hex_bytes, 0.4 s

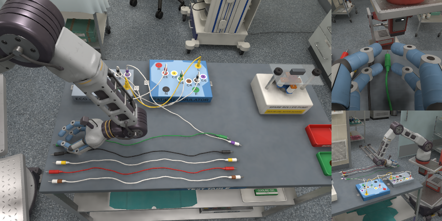R -279 727 340, -92 37 -10, -10 0 99, 13, tips 18 -14 147, 18 14 147, -18 15 147, -18 -15 146. Base. Camera 767, 6 84 55, 100 -8 0

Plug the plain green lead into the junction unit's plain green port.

7CB80D843800800800E5E800800800800800800800800800800800800800800800
